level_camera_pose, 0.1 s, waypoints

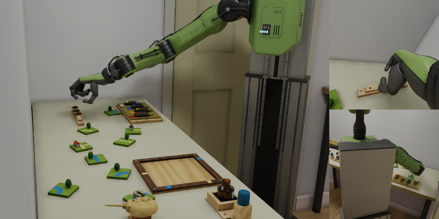R -316 384 1454, -38 91 -18, -91 -33 25, 11, tips 17 29 106, 17 65 108, 6 43 74, -10 40 66. Base. Camera 463, 1 27 96, 100 -3 0
R421596613462591482409467525011t500500500i500500500m500500500r500500500 B500500500

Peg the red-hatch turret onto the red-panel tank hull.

R420596617466593488418476552011r500500499 B500500501
